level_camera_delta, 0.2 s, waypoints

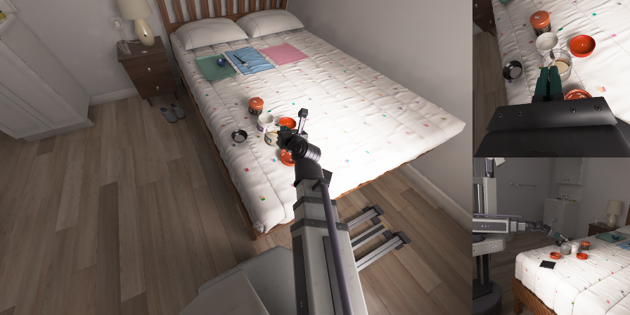R 193 476 439, -11 43 90, 99 0 12, 3. Base. Camera 639, 0 84 55, 100 0 0

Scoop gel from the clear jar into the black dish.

R491502499503482449497 B500500500
